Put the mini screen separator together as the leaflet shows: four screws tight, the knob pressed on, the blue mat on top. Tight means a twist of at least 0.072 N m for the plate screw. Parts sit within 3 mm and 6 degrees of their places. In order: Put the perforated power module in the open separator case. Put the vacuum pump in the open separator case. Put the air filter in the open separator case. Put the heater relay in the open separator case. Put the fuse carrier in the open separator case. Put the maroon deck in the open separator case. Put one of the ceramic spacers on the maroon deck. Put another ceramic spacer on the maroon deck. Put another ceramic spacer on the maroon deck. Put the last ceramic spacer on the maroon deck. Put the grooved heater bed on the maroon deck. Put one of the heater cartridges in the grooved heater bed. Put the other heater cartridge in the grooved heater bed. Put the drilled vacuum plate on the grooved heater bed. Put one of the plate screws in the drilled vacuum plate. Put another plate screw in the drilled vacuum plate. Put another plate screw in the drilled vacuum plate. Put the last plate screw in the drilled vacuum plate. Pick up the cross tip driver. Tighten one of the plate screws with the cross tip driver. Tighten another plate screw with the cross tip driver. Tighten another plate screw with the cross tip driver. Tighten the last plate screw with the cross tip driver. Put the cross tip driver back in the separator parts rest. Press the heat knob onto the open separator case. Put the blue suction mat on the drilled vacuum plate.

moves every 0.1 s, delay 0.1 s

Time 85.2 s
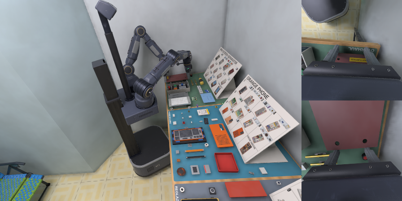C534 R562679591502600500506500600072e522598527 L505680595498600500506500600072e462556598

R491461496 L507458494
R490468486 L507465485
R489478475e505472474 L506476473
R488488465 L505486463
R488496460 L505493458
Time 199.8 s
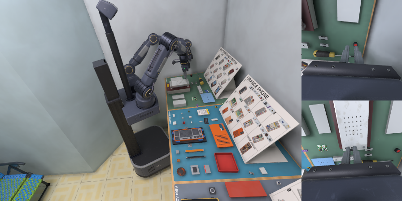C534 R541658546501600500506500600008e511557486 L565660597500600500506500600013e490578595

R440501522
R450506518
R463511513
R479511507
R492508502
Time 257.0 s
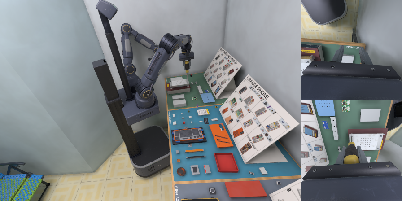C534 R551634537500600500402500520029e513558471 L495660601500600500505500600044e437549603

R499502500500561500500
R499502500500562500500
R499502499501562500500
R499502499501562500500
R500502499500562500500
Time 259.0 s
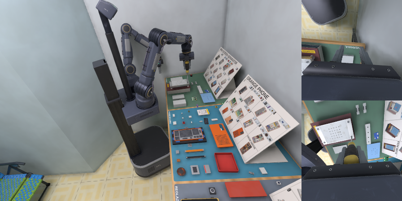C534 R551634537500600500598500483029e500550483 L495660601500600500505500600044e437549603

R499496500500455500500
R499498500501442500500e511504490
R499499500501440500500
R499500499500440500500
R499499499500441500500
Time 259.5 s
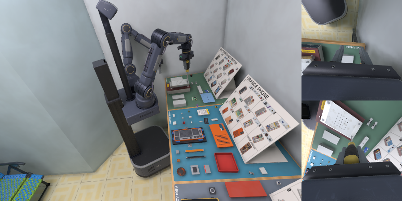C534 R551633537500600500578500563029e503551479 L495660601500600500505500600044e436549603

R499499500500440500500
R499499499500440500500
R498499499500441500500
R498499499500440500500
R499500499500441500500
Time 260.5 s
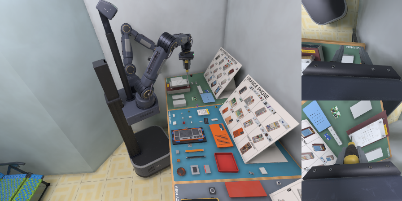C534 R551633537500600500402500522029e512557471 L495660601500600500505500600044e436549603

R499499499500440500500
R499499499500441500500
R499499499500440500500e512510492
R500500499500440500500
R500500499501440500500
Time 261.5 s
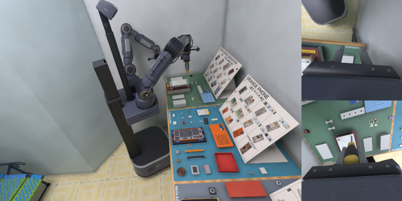C534 R551634537500600500471500404029e520563466 L495660600500600500505500600044e436549603

R498502499500558500500
R499502500500559500500
R499502500500560501500
R499502500500561501500e494495507
R499503500500560500500
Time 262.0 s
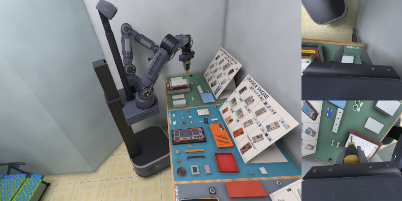C534 R551634537500600500403500476029e515559470 L495660601500600500505500600044e437549603

R499503500500560500500
R499503500500561500500
R499503500500560500500
R499503500500560500500
R499503499501562500500
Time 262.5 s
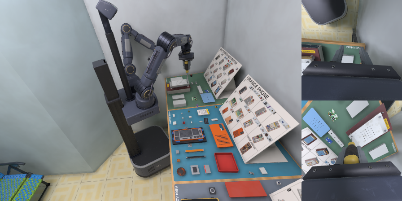C534 R551635538500600499431501573029e510556474 L495660601500600500505500600044e437549603

R500503499501560500500
R500503499501562500500
R500503500500560500500e496497507
R500503500500560500500
R500504499500561500500
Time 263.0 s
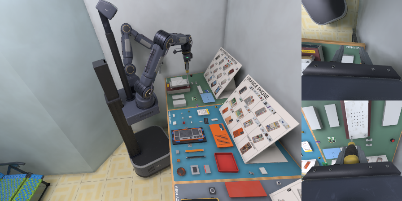C534 R551635538500600499528501596029e507553477 L495660601500600500505500600044e437549603

R500504499501563500500
R499504499501562500500
R499504499500557500500
R499504499500538500500
hold
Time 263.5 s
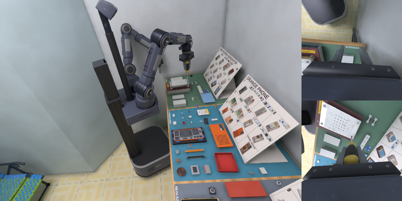C534 R551635537500600500594500534029e503551481 L495660601500600500505500600044e437549603

hold
hold
R499498499501499500500
R498492499500491500500
R497489500500472500500
R494488502500454500500
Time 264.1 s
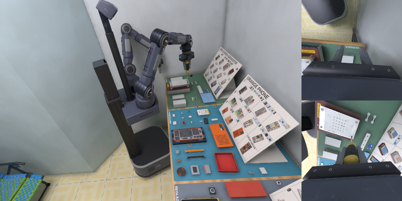C534 R551634537500600500593500537029e502551481 L495660601500600500505500600044e437549603

R491493503500444500500
R487497505500442500500
R483499507500441500500
R480498509500441500500
R478498510500443500500e505503495
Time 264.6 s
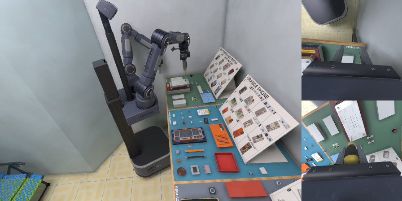C534 R545631540500600500516500599029e503551477 L495660601500600500505500600044e436549603

R476498511500442500500
R475498511500442501500
R473497512500442501500
R473498512500443500500
R473498512500443500500
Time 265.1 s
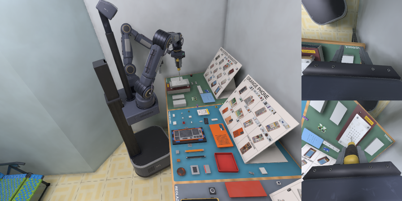C534 R533630547500600500423500564029e505553476 L495660601500600500505500600044e436549603

R474498512500441500500
R476497511500442500500
R477498510501441500500
R479498509501442500500e512508503
R483499507500442500500
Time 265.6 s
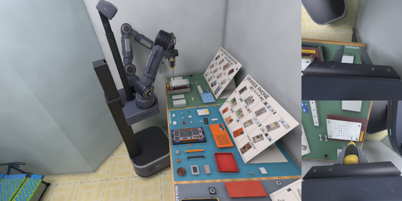C534 R520629553500600500406500466029e509555477 L495660601500600500505500600044e436549603

R486498506500441500500
R490499504500442500500
R493499502500446500500
R496499500500464500500
hold
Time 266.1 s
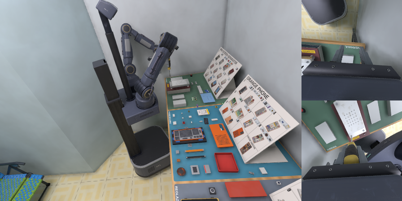C534 R515629556500600500477500403029e515559478 L495660601500600500505500600044e436549603

hold
R500500499500500500500
hold
hold
R499503499
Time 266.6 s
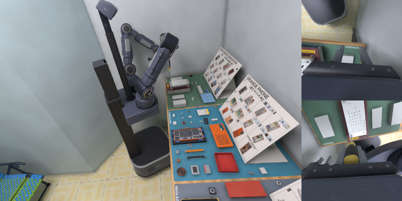C534 R515629556500600500483500402029e515559478 L495660601500600500505500600044e436549603

R499507499
R499509500
R499509500
R499508500
R499507499
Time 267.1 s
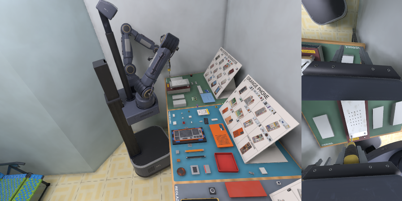C534 R515633556500600500482500402029e516560479 L495660601500600500505500600044e436549603

R499504499
R499502499500504500500
R499502499500524500500
R499502499500545500500
R499502499500558500500e489492502
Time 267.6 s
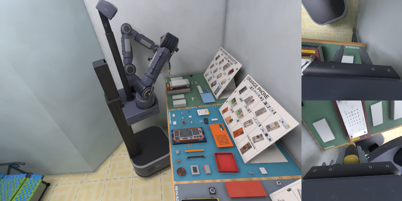C534 R515634556500600500461500408029e515559480 L495660601500600500505500600044e437549603

R499502499500560500500
R499502499500561500500
R499502499500560500500
R499502499500560500500
R499502499500561500500
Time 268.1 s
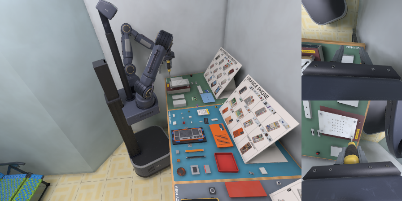C534 R515634556500600500400500499029e507554481 L495660601500600500505500600044e437549603

R499502499500561500500
R499502499500560500500
R499502499500562500500
R499502499500561500500
R499502499500561500500
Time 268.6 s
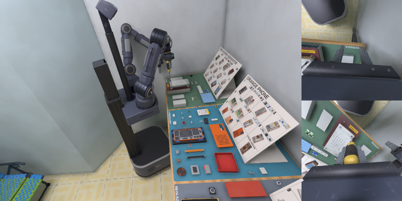C534 R515634556500600500442500582029e501551483 L495660601500600500505500600044e437549603

R499502499500561500500e492497504
R499502499500562500500
R500503499500561501500
R499502498501561500500
R499502498500560500500
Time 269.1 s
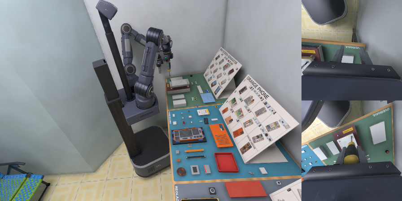C534 R515634556500600500553500585029e494548486 L495660601500600500505500600044e437549603

R499502499500562500500
R499503499500561500500
R499502499500561500500
R499502499500556500500
R499502499500537500500
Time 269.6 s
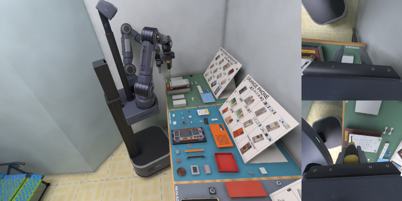C534 R516634556500600500600500496029e488546489 L495660601500600500505500600044e437549603

hold
hold
hold
R499498499
R499495499500497500500
R499495499500477500500
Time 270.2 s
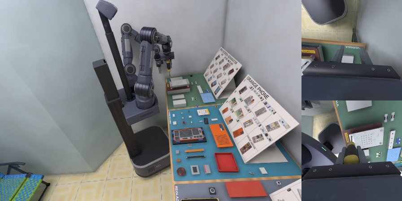C534 R515634556500600500599500483029e487546489 L495660601500600500505500600044e437549603

R499497499500455500500
R499498499500442500500
R499499499500440500500
R499499499500441501500
R499499499500440501500
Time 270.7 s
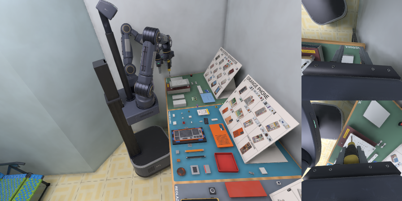C534 R515633556500600500571500571029e492547486 L495660601500600500505500600044e436549603

R499499500500440500500e515505494
R500500499501440500500
R500500499500441500500
R499499499500439500500
R498499499500439500500
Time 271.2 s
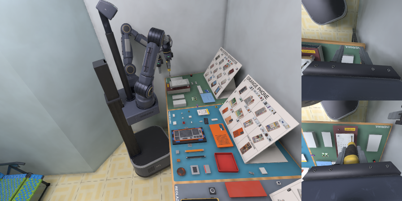C534 R515633556500600500472500596029e499550484 L495660601500600500505500600044e436549603

R499499499500440500500
R499500499500440500500
R499499499500441500500
R499499499500440500500
R499499499500439500500
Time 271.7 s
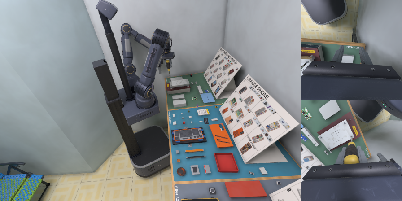C534 R515632556500600500402500521029e504553482 L495660601500600500505500600044e436549603

R500500499500440500500e516509496
R500500499500440500500
R499500499500441500500
R499499499501441500500
R499499498500440500500
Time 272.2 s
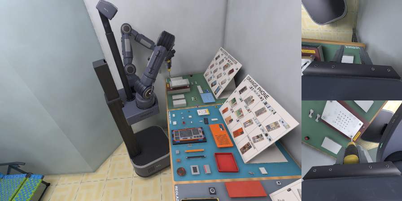C534 R515633556500600500434500425029e512557480 L495660601500600500505500600044e436549603

R500500499500443500500
R499503500500465500500
R499506499500490500500
R499504499501521499500e498499501
R499502499501546500500
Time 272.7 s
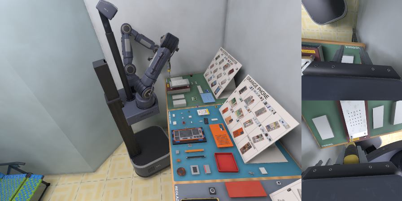C534 R515634556500600500470500404029e515559480 L495660601500600500505500600044e436549603

R499502499500558500500
R499502500500561500500
R499502499500562500500
R499502499500561500500
R499502499500561500500
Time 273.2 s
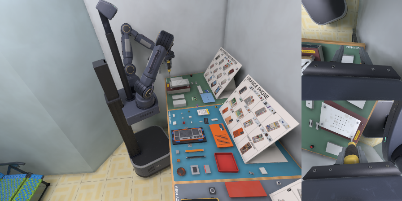C534 R515634556500600500402500478029e508554481 L495660601500600500505500600044e436549603

R499502499500561500500
R499502499500561500500
R499502499500562500500
R500502499500561500500
R500502499500561500500e492496504
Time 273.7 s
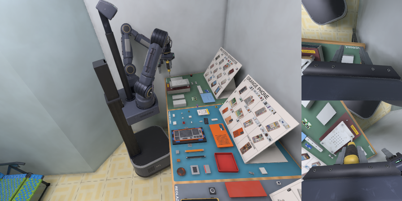C534 R515634557500600500433500574029e501551483 L495660601500600500505500600044e436549603

R500502499500562500500
R499502498500562500500
R499502498500561500500
R499502498500562500500
R499502499500561500500
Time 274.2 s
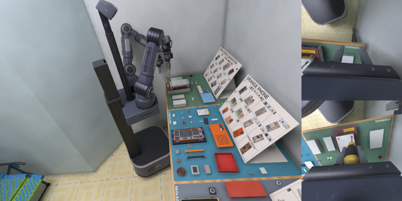C534 R515634556500600500534500594029e495548486 L495660601500600500505500600044e437549603

R499502499500562500500
R499502499500562500500
R499502498500562500500
R499502498501562500500
R499502498501557500500
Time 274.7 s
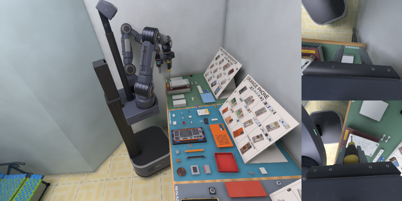C534 R515634556500600500599500515029e488546488 L495660601500600500505500600044e437549603

R499502499500537500500
hold
hold
hold
R499498499
R499495499500497500500
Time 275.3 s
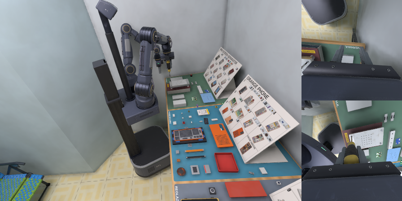C534 R515634556500600500599500483029e486546490 L495660601500600500505500600044e437549603

R499495499500477500500
R499497499501455500500
R500499499500442501500
R500499499500440501500
R499499499500440500500
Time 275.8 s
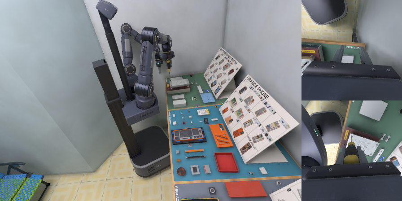C534 R515633556500600500585500553029e490547487 L495660601500600500505500600044e436549603

R499499499501440500500e515504493
R499499499500439500500
R500500499500439500500
R499499500500440500500
R499499499500441500500
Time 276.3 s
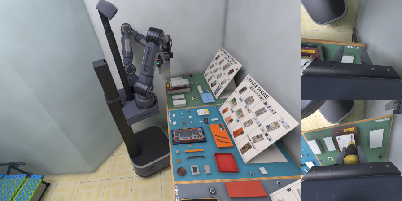C534 R515633556500600500494500600029e497549484 L495660601500600500505500600044e437549603

R499499499500439500500
R499500499500439500500
R499499499500440500500
R499499499500440500500
R499499499500440500500
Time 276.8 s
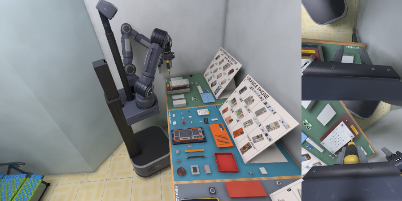C534 R515633556500600500414500552029e502551483 L495660601500600500505500600044e437549603

R499500499500439500500e516509496
R499499499500439500500
R499499499500440500500
R499499499500440500500
R500500499501440500500
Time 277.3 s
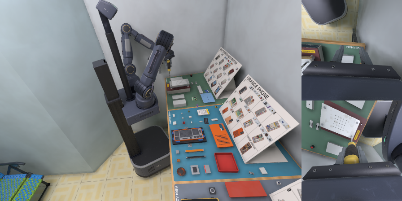C534 R515633556500600499420500440029e510556481 L495660601500600500505500600044e436549603

R500500498501441500500
R499500498500444500500
R499503499500464500500
R499506500500489500500
R499505500500521500500e499499502
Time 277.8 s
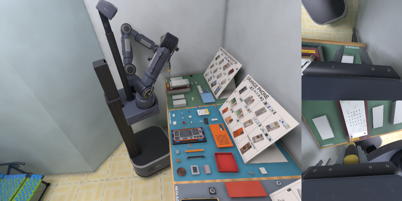C534 R515634556500600500480500402029e515559480 L495660601500600500505500600044e436549603

R499502499500545500500e492494502
R499502499500558500500
R499502499500561500500
R499502499500562500500
R499502499500562500500
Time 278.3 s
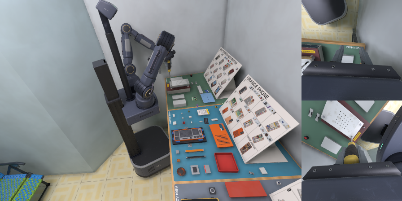C534 R515634556500600500409500458029e509555481 L495660601500600500505500600044e437549603

R499502499500560500500
R499502499500561500500
R499502499500561500500
R499502499500562500500
R499502499500561500500e491496504
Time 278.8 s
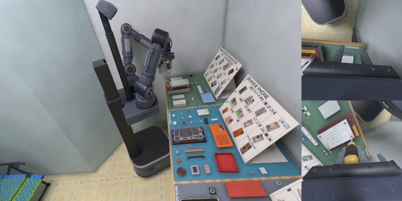C534 R515634556500600500419500558029e502551483 L495660601500600500505500600044e437549603

R500502499500562500500
R500502499500562501500
R499502499500562500500
R499502499500561500500
R499502498500561500500
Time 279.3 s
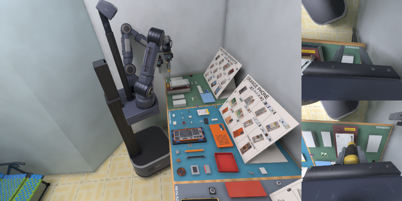C534 R515634557500600500513500599029e496549486 L495660601500600500505500600044e437549603

R499502498501561500500
R499502498500562500500
R499502499500562501500
R499502499500562501500
R499502499500561500500
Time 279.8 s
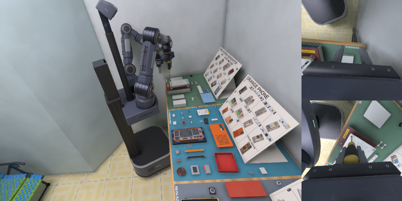C534 R516634556500600500593500536029e489547488 L495660601500600500505500600044e437549603

R498502499500557500500
R499502499500538500500
hold
hold
R499502499501501500500
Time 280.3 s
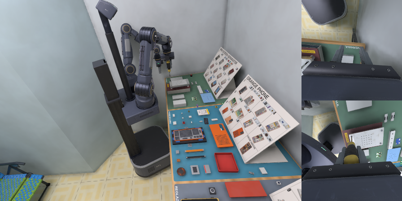C534 R515634556500600499599500483029e486546490 L495660601500600500505500600044e437549603

hold
hold
R499498499
R499495499500497500500
R499495499500477500500
R499497499500455500500
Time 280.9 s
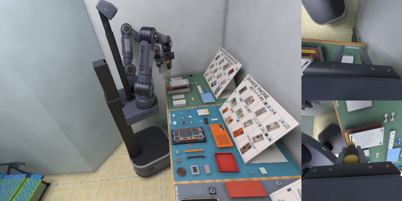C534 R515633556500600500599500487029e486546489 L495660601500600500505500600044e436549603

R500498499500442500500
R500499499500439500500e516504493
R499499500500439501500
R499499499500440501500
R499499499500440500500
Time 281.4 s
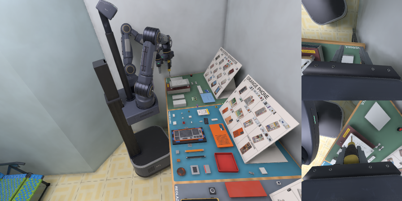C534 R515633556500600500571500570029e492547487 L495660601500600500505500600044e436549603

R499500499500440500500
R499500499500439500500
R499499499500439500500
R500499499500440500500
R499499499500440500500
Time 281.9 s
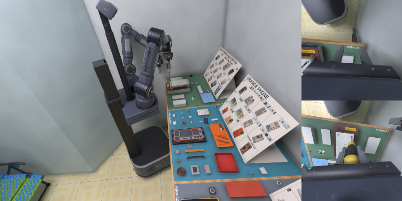C534 R515633556500600500463500593029e499550484 L495660601500600500505500600044e436549603

R499499499500439500500
R499499499500440500500
R499500499500440500500
R499500499500440500500e517509496
R499500499500440500500
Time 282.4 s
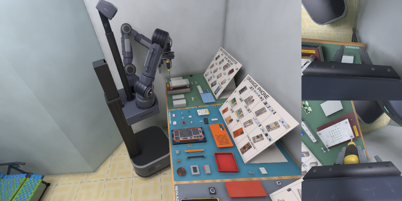C534 R515633556500600500402500522029e504552482 L495660601500600500505500600044e436549603

R500499499500440500500
R499499499500439500500
R499499499500440500500
R500499499500440500500
R500500499500445500500
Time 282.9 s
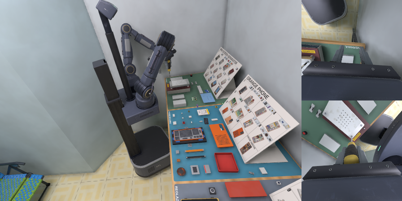C534 R515633556500600500435500424029e511557480 L495660601500600500505500600044e436549603

R499503499501464500500
R499506499500489500500
R499505499500521500500
R499502499500545500500
R499502499500558500500
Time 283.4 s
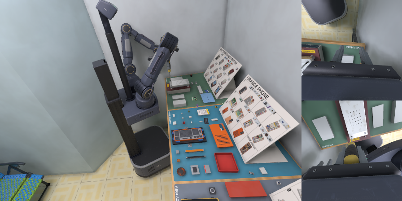C534 R515634556500600500462500407029e513558480 L495660601500600500505500600044e437549603

R499502499500561500500e488492503
R499502499500561500500
R499502499500562500500
R499502499500562500500
R499502499500561500500
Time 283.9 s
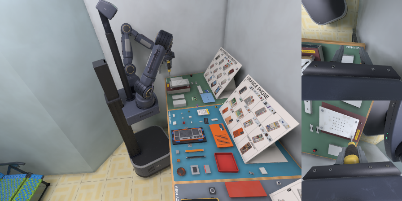C534 R515634556500600500401500488029e506553482 L495660601500600500505500600044e437549603

R499502499500561500500
R499502499500562500500
R499502499500560500500
R499502499500561500500
R499502499500562500500
